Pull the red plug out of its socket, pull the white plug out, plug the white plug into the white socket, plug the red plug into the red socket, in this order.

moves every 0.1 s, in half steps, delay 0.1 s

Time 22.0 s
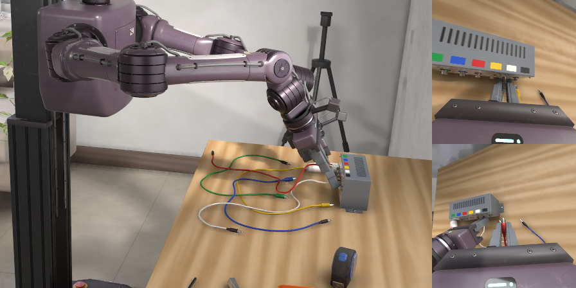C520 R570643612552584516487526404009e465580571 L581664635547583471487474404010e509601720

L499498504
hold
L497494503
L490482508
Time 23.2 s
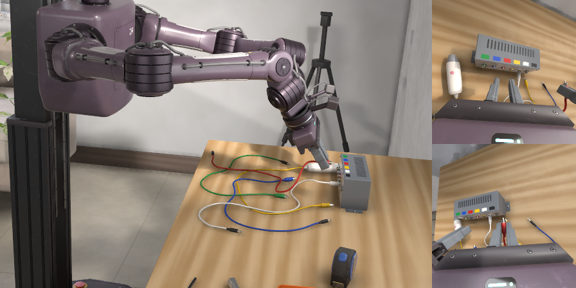C520 R571644621552584516487526404009e469580575 L576651655547583471487474404021e512599743

R513516597 L506492599
R511526590 L506492591
R509542573 L505494572
R508556548 L502496546
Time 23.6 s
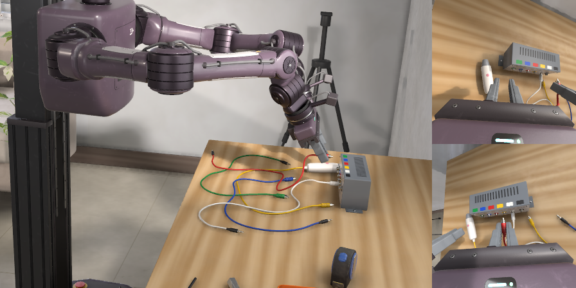C520 R574648642552584516487526404009e478582586 L578650677547583471487473404021e508600761

R507560527 L500498523
R506554514
R509538507
R512518501
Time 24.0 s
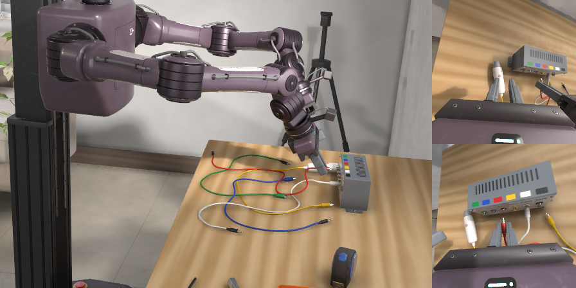C520 R576661650552584515487526404009e482589592 L578650683546584471487473404021e507600766

R513504497 L498496501
hold
hold
R498498499
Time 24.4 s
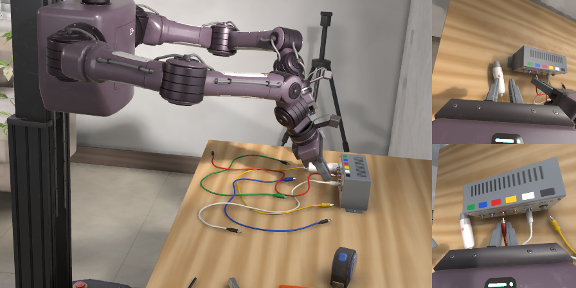C520 R579664650552584515487526404009e484590595 L578649683546584471487474404021e507600766

hold
hold
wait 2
R497498497 L499498498
L499500496
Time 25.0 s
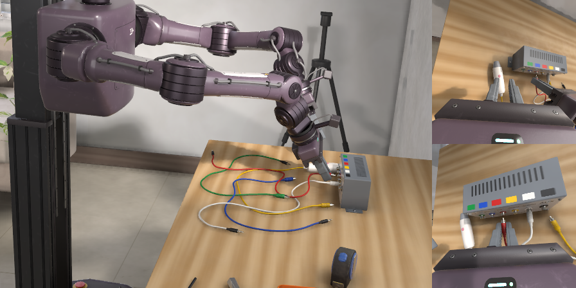C520 R579664650552584516487526404009e484590595 L578649683546584471487474404021e507600766

hold
hold
hold
R500498500
R502498499
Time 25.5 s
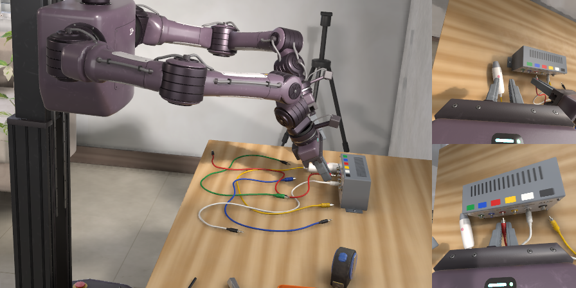C520 R579664650552584516487526404009e484590595 L579650683546584471487474404021e507600765

R509498498
R513498497
R517498498501500498500
R520498495
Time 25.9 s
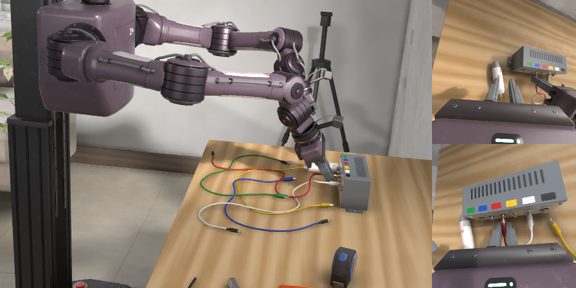C520 R581664650552584516487526404009e484590596 L579650683546584471487474404021e507600765

R518498495
R520498495
R520498495
L500500500
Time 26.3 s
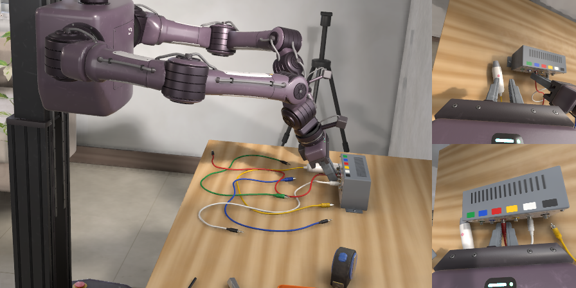C520 R583664649552584516488526404009e485591599 L578649683547583471487474404021e507600765

hold
hold
R505498497
R496496499
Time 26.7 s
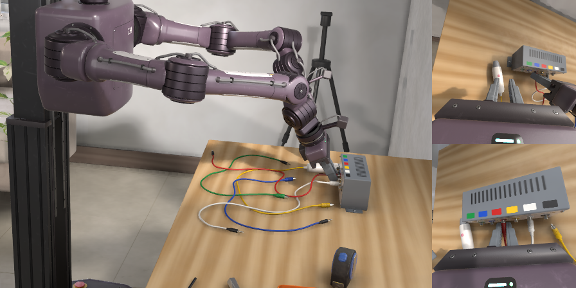C520 R583664649552584516488526404009e485591599 L578649683547584471487474404021e507600765

R494496498
Re501494502
hold
hold
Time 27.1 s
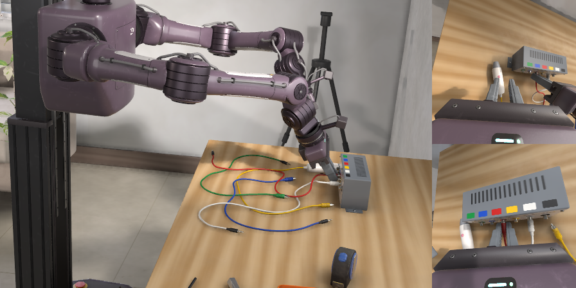C520 R583664649553584516488526404009e485590597 L579649683546584471487474404021e507600766

R494496498500500500511
hold
hold
hold
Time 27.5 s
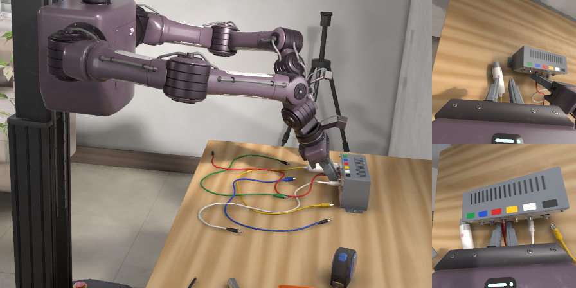C520 R583664649553584516488526404009e485589597 L579650683546584471487474404021e507600766

hold
R498498499
R498498499
R492490500
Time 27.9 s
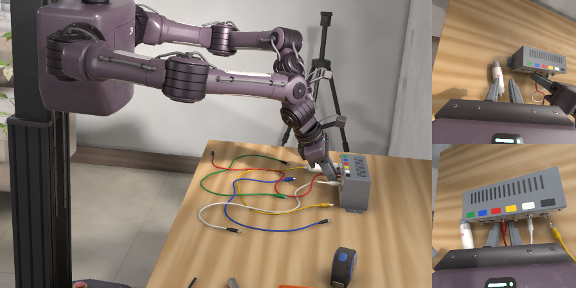C520 R583664649553584516488526404020e485589597 L578649683546584471487474404021e507600766

R483476495
R470454490
R458436488
R454428487
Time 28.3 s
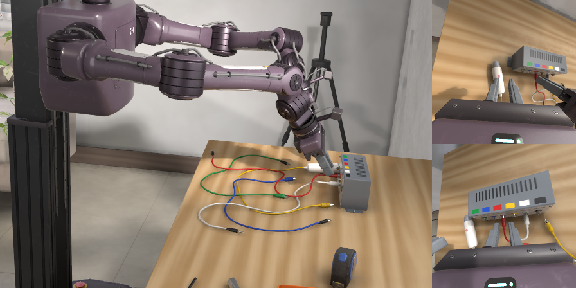C520 R578657648553583516488526404020e483587593 L579650683546584471487474404021e507600766

R456432488
R465450490
R477468494
R488484497
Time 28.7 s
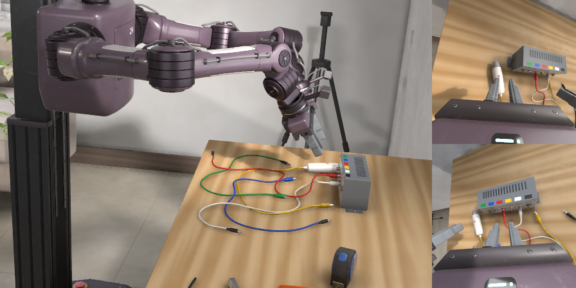C520 R570644646553583516488526404020e478581586 L578649683546584471487474404021e507600766

hold
hold
hold
hold
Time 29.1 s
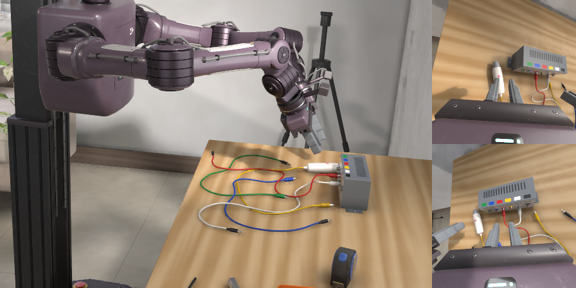C520 R570643645553584516488526404020e477580585 L579650683546584471487474404021e507600766

hold
hold
hold
hold
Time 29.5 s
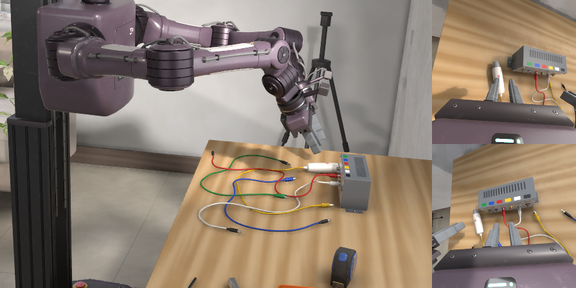C520 R570643645553584516488526404020e477580585 L579649683546584471487474404021e507600766

done
